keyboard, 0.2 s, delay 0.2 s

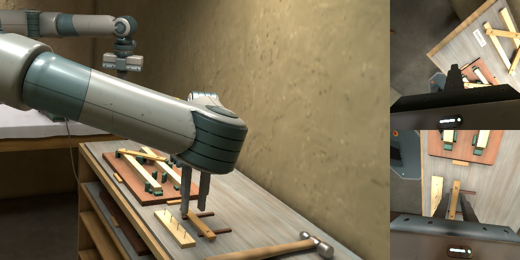R 44 528 1099, 0 100 0, 90 0 44, 36. L -218 407 1608, 0 100 0, 100 0 -6, 0. Base. Camera 582, 3 29 96, 100 -9 0

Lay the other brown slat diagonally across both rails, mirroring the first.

R> f8
